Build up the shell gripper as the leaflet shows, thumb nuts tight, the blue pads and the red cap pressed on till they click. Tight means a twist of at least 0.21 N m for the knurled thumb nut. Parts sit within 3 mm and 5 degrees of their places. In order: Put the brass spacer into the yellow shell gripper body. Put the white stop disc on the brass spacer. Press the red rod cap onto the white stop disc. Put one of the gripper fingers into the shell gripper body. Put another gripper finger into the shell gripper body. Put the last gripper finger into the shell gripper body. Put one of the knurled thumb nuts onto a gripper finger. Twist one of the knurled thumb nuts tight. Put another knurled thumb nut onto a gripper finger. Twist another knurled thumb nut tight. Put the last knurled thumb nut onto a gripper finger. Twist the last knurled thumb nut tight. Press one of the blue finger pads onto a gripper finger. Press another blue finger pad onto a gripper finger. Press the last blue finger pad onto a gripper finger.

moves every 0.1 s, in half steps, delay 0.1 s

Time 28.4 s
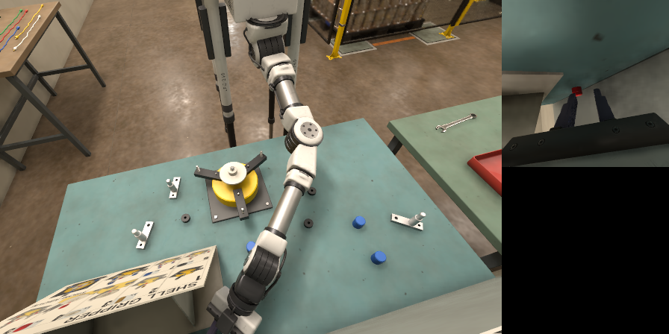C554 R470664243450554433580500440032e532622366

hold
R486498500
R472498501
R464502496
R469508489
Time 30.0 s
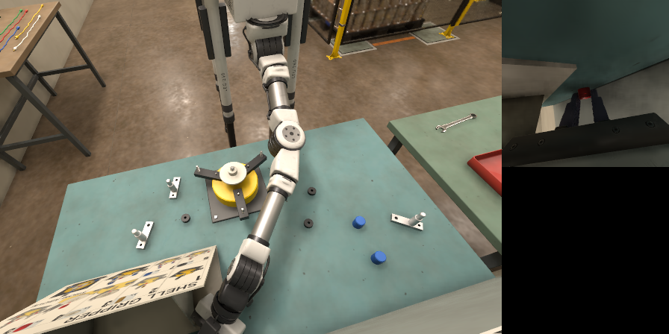C554 R461666239450554432580500440021e519622364

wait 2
R517492510
R536484524
R551482532
R554486536
R562492541
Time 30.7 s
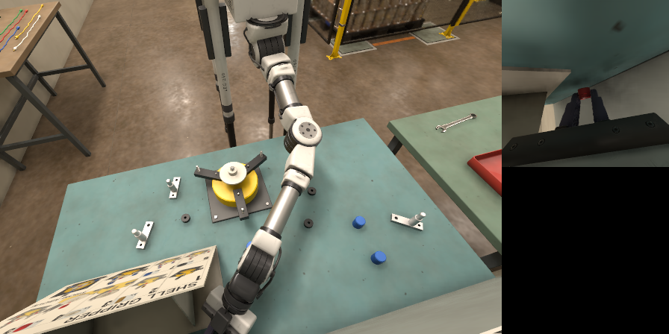C554 R468664244450554432581500441021e531622366

R569490548
R564480563
R552464578500504500500
R526450593502510500500
R505440605504514498500
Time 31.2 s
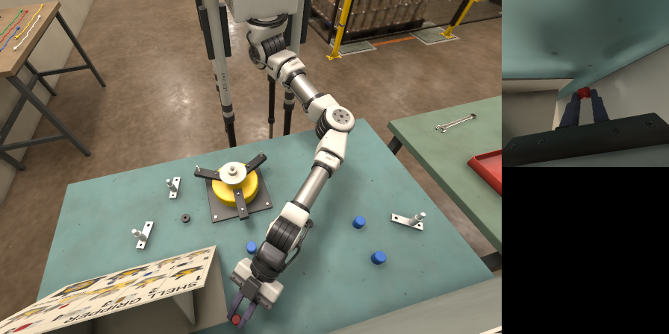C554 R484658260449554433580499440021e556621377

R492438614504518498500
R489440618504522498500
R489444618502522498500
R489446620502522498500
R489450621502524500500
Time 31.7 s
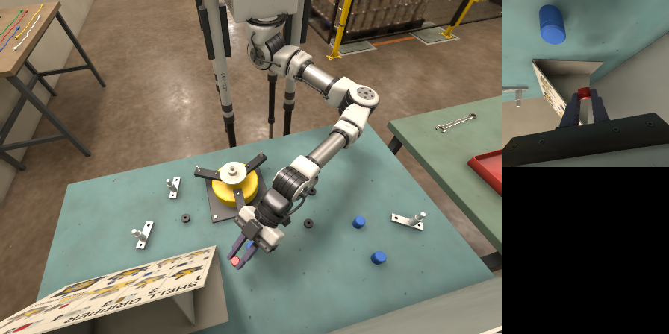C554 R482643290441556443569499428021e574614391

R489452621502526500500
R489456623502524500500
R488458625502524502500
R490464628500524502500
R490468626500522504500
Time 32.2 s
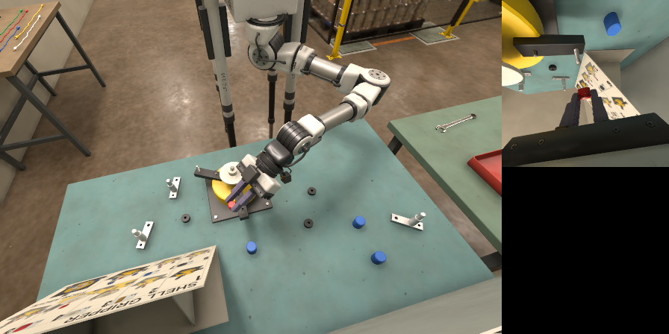C554 R480632322430557456553500415021e586611407

R490478626500520504500
R489488618500520504500
R492504590500514502500
R496516556
R497514526500502500500
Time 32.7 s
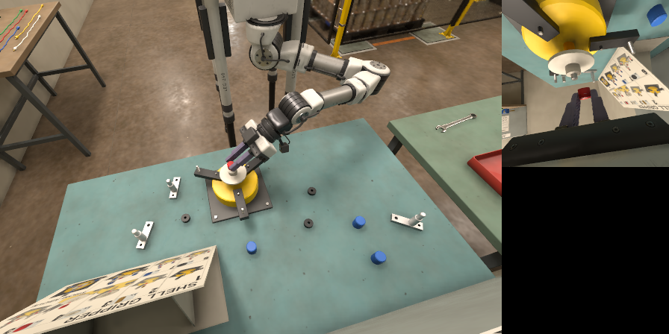C554 R478629351423555466541501409021e593613424

hold
hold
hold
R500508500
R500516502
R500516500
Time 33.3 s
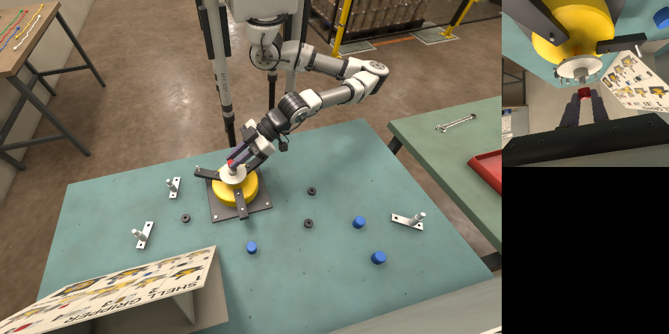C554 R477632353423555467540501408021e594615426

R500514500
R500514500
R500516500
hold
hold
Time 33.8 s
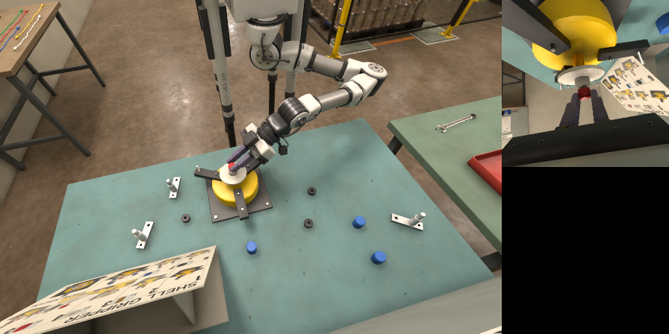C554 R478636352423555467540501408021e593617427

hold
R500502502500500500513
hold
hold
R500500500
hold
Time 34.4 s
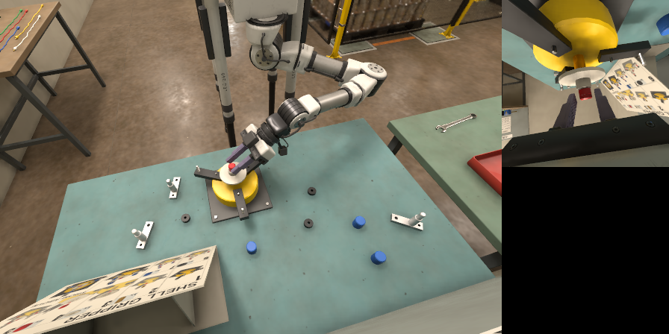C554 R478636353423555467540501408034e593617427

hold
R500500500505500487500
R500502500514500465500
R500506500524500446500
R502508500529500435500
R504506500532500429500
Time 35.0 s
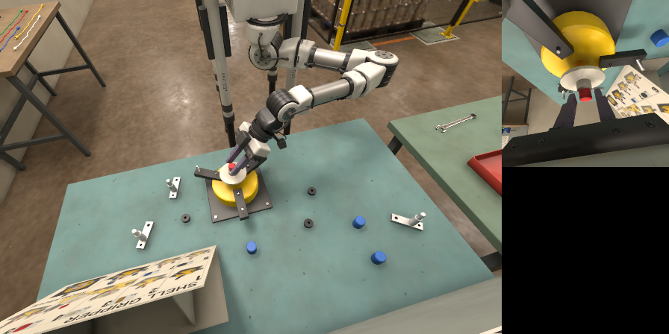C554 R478637353441577475540501408034e591601416

R504504500532500427500
R502502500529500433500
R502502500525500440500e399440413
R504502500517500458466e429486436
hold
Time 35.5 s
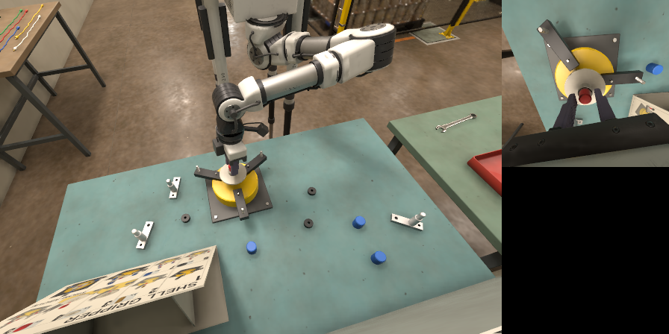C554 R478638353495600498540500408034e567571389

R502502500503500494500
hold
hold
R498500500
hold
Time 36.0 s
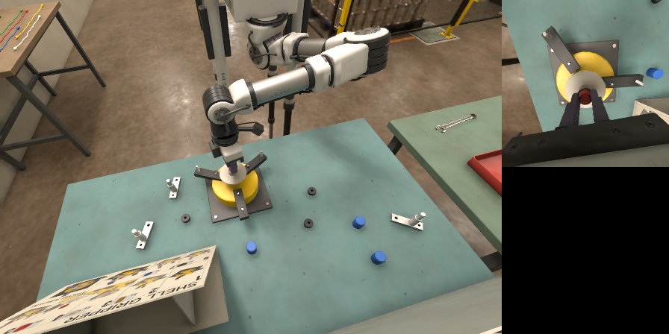C554 R479638353500600500540500408021e563571385

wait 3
R500504500
R500508498
R500512498
R500516498
R500518498
R500516498
R500508498
R500498498
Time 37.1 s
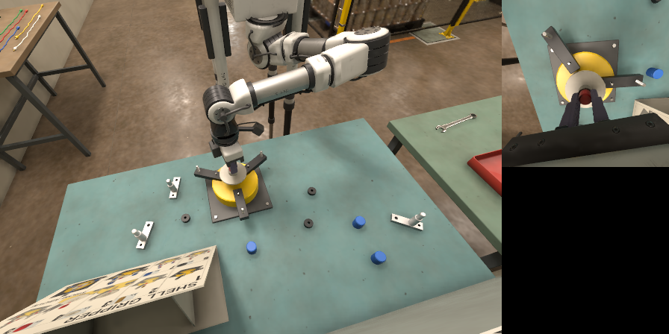C554 R479638353500600500540500408021e563571385

R500496500
hold
hold
R500498498500500500515
R500500498
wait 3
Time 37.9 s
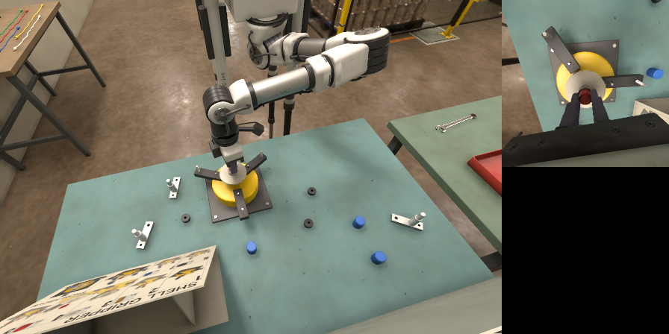C554 R479638353500600500540500408021e563571385

hold
hold
hold
R492478497
R481456490
R451446471e455494469
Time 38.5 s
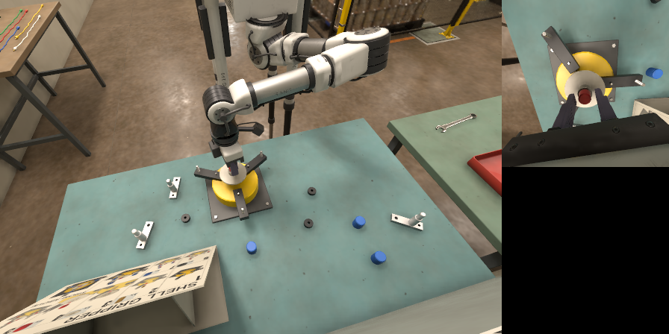C554 R478636353500600500540500408036e563570385

R423454451500500500506e428516444
R400474441e405522433
R392492436
R391506434
R391514434
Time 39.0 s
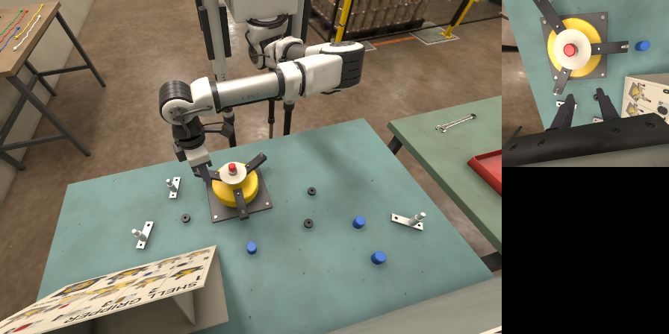C554 R458627341500600501540501408042e543572372

R391524434
R393530434
R395536434
R396540436
R400548439
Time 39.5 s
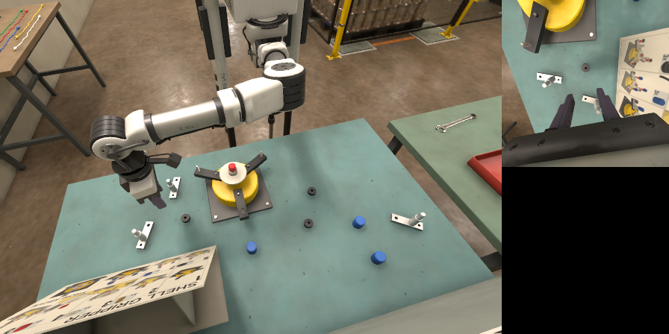C554 R430633324500600501540501408042e511578363

R410552444
R436552459
R462544476
R485526486
R497510494
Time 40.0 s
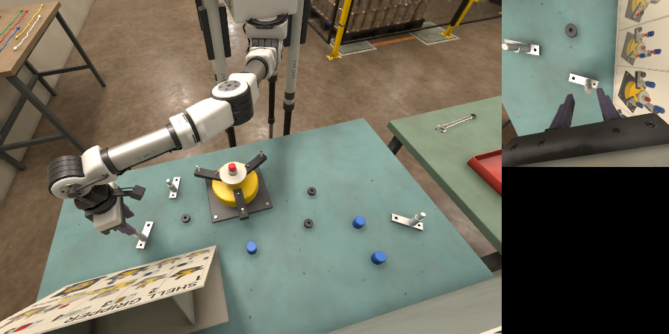C554 R410645312500600501540501408042e484588364

R500502498498500500500
hold
R500502500
R500516498
R500532498
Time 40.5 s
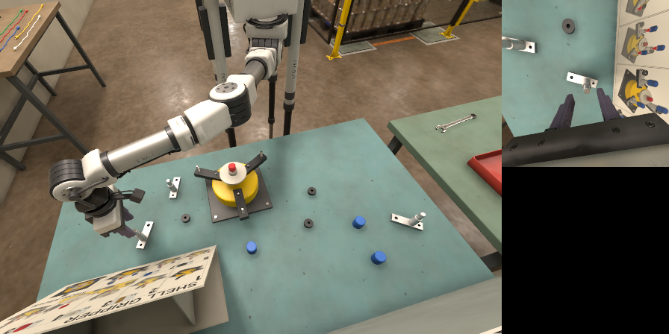C554 R410646312500600500540500408042e483589364

R498546498
R498550498
R498550498
R500548498
R500544498
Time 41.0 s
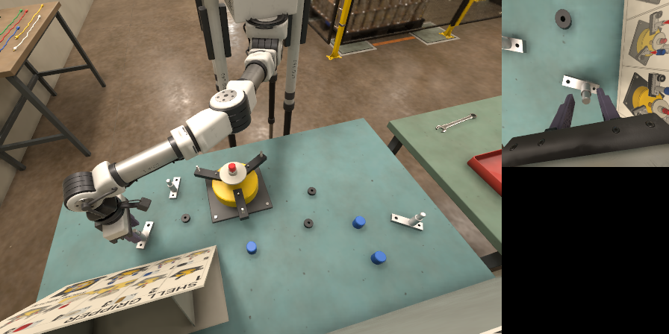C554 R409657311500600500540500408042e483594364

R500538498
R498522500
hold
R500500500
R500500500500500500460
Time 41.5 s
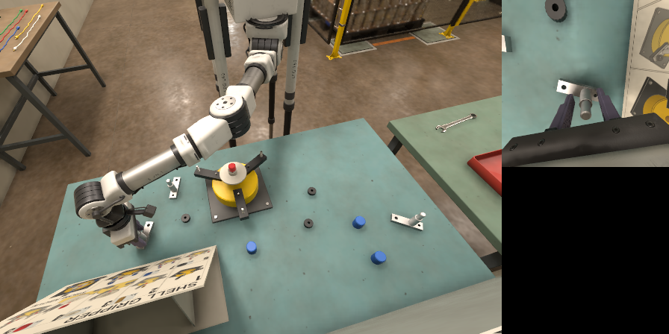C554 R409664311500600500540500408042e482598364

R500500500500500500460
R500500500500500500460
R500500500500500500466
hold
hold
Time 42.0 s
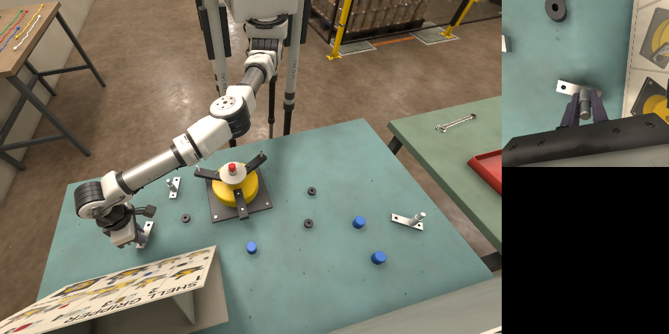C554 R409665311500600500540500408019e482598364

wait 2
R510476505
R521448514500502500500
R543420529500508500500
R564412543500514500500
R581412553500520500500
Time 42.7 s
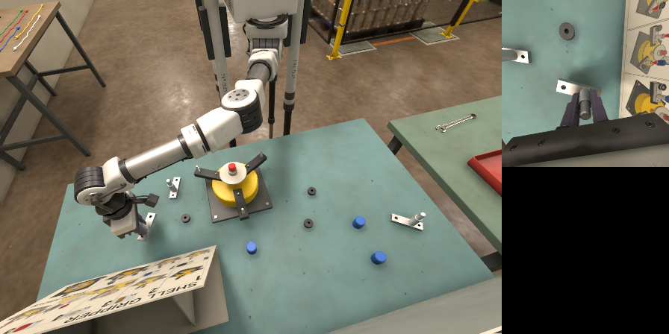C554 R415653315500600499537499407019e490592362

R590418560502522500500
R594426565502524500500
R597432567502526498500
R601438569502526498500
R603442570502526498500
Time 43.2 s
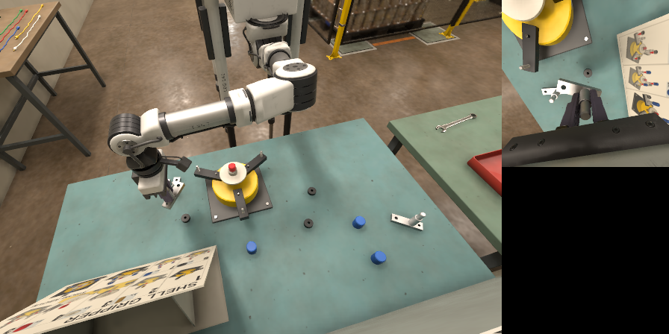C554 R439634331500600499516499401019e521578364

R605450570502528498500
R607456572502528500500
R609466572502528500500
R611474574502526498500
R611490574502526498500e605514568
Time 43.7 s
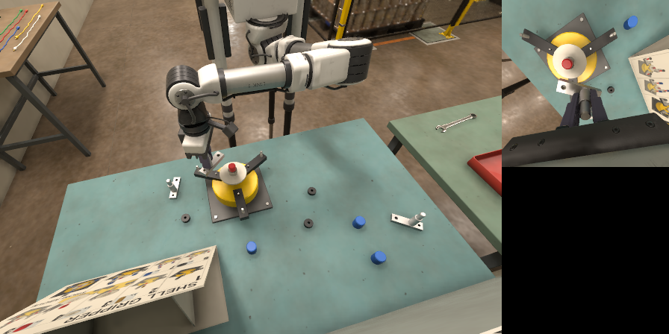C554 R467623350500600499492499400019e550571376

R609506574502526500500e605530574
R599536567502522500500e595544573
R582560555502518498500
R551568534
R522558517502504500500
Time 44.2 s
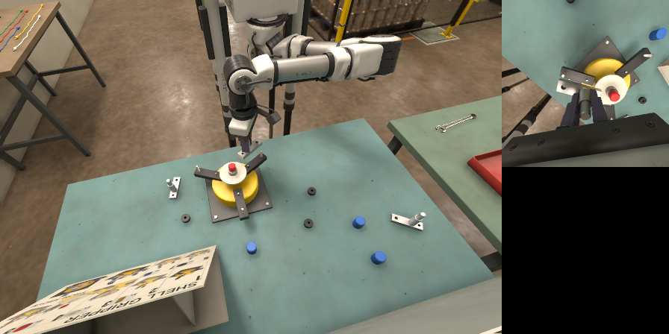C554 R492631366500600499473499404019e576579394

R507534507
hold
hold
hold
R500508498
R500516498498500498500
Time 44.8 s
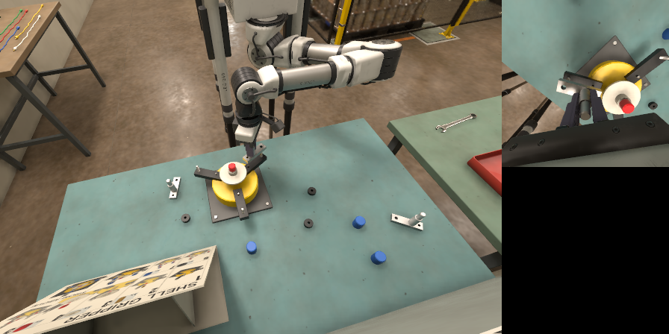C554 R493637368500600500473500404019e579583397

R500518500
R500518502
R500526500
R500534500
R500532500
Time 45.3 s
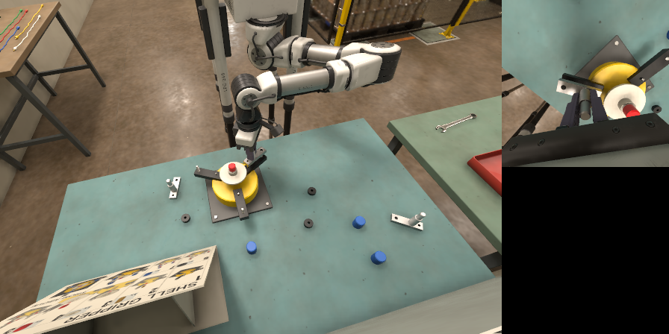C554 R493642367501600499473499404019e579585396

R500522500
hold
R500502500
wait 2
R500502500500500500515
R500500500
hold
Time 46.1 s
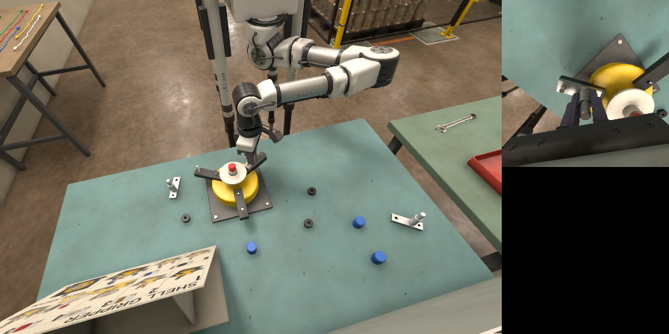C554 R493646367501600499473500404019e579587396

hold
hold
hold
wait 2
R500474500
R504448498
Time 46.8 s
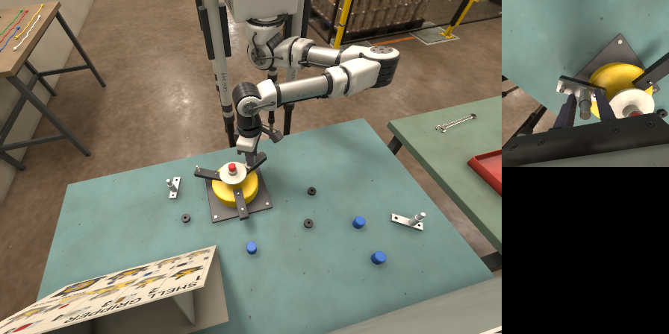C554 R493646367501600499473500404034e579587396

R519426492
R540422484
R574438470
R601460459
R618480454
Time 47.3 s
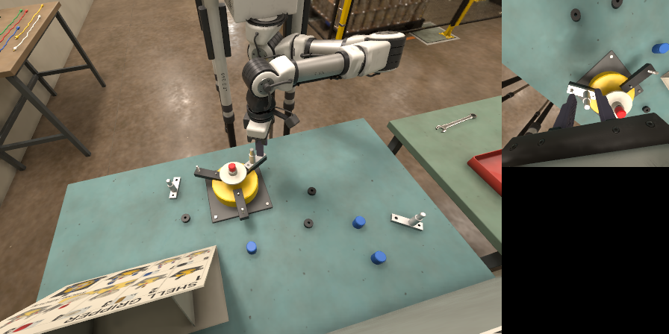C554 R504629363501600499473499404034e583581403

R620492453500500500508
R620498453e528510557
R620502453e521506549
R622506453
R620510451
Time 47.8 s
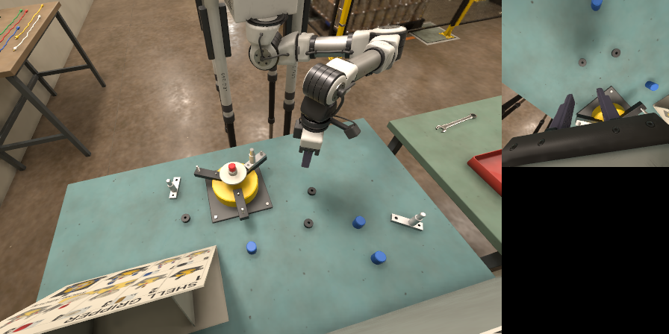C554 R535627351500600499472499404042e591584419

R620514453500498498500
R620516453
R620516453500500498500
R618520452
R616522450
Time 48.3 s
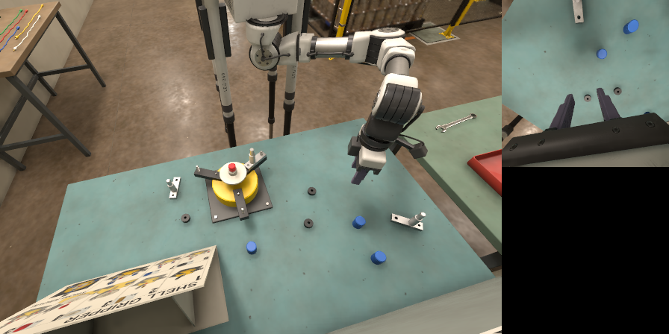C554 R566631338500600500473500404042e593588423

R616526450
R616528452
R616532452
R612536454500500498500
R601540457
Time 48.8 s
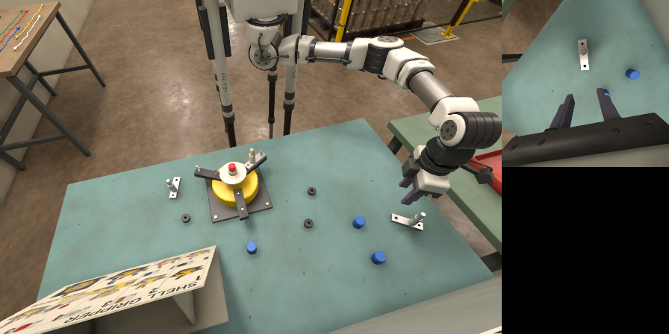C554 R597637326499600500473500404042e591591417

R574540468
R547536479
R521524488
hold
hold
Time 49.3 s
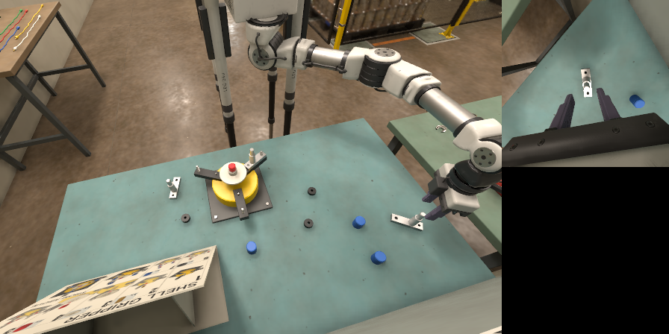C554 R611646320500600500473500404042e587595407

hold
R498516496
R499534492
R499546494
R500550498
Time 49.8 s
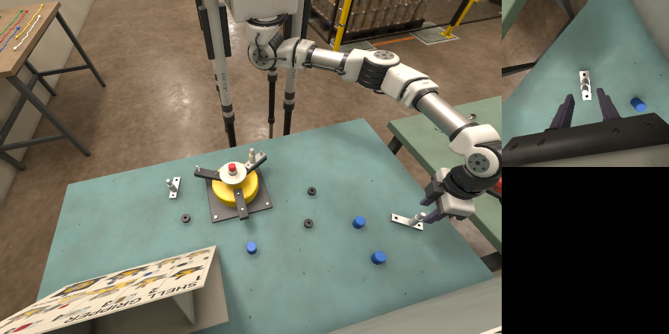C554 R611650319500600500473500404042e587596406

R500550500
R500548500
R500544500
R500536500
R500522500
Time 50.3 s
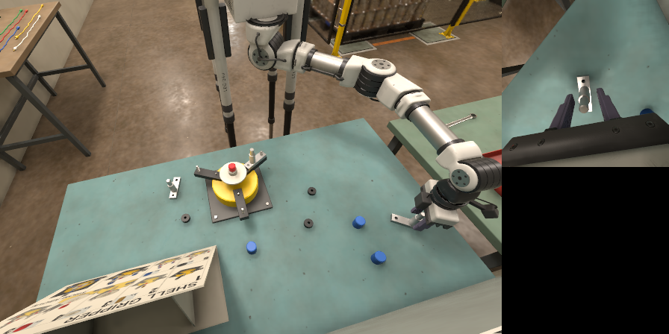C554 R611662319500600500473500404042e587602406

hold
R500500500
R500500500500500500460
R500500500500500500460
R500500500500500500460
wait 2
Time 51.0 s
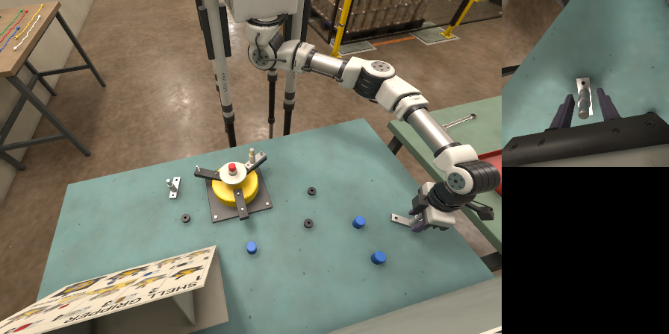C554 R611664319500600500473500404035e587604406

R500500500500500500472
hold
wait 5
R486476500
R470454503500496500500
R437436505500478500500
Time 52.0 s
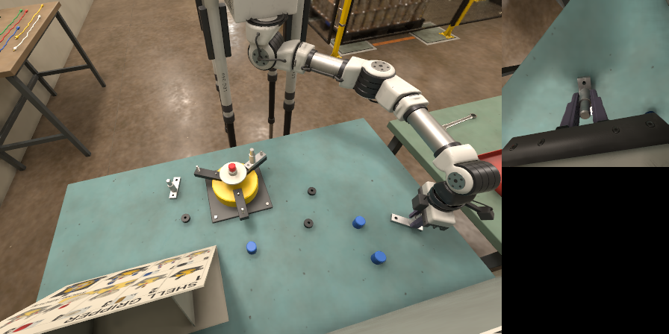C554 R610663319500600500473500404019e587603407

R406436510500458502500
R386440512500444500500e510478519
R378448513500436502500e506486515
R374456514500432502500
R374460514500428502500
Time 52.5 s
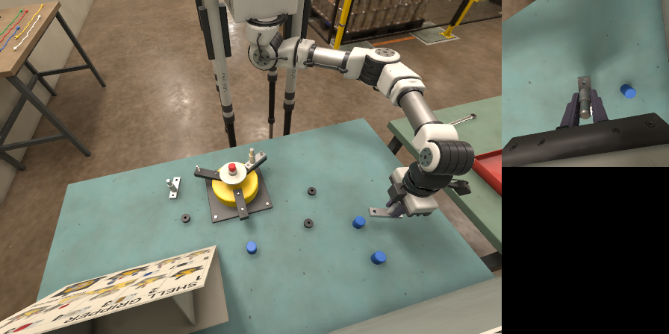C554 R586648321501600499510499401019e590597412

R372466514502426502500
R370468512500424502500
R368470512500424500500
R368472514500424500500
R368476514500424502500
